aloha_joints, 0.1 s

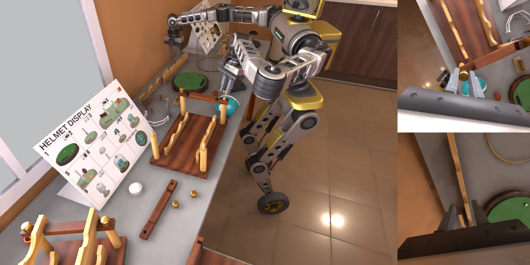R joints 83 42 -91 39 -89 82 113, 568 -439 105, 0 -1 -100, -91 42 0, 38. L joints 94 42 -88 131 -98 99 -63, 357 146 208, 23 13 -97, 49 -87 0, 22. Torso joints 408. Base. Camera 550 1035 785, -7 -74 -67, -100 9 0
[1.641, 0.733, -1.534, 2.282, -1.713, 1.722, -1.099, 0.20, 1.450, 0.725, -1.596, 0.680, -1.553, 1.437, 1.964, 0.34, 0.408, 0.000, 0.000, 0.000]

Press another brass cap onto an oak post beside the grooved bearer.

[1.641, 0.734, -1.534, 2.281, -1.713, 1.722, -1.099, 0.00, 1.448, 0.727, -1.595, 0.683, -1.552, 1.436, 1.970, 0.34, 0.408, 0.000, 0.000, 0.000]
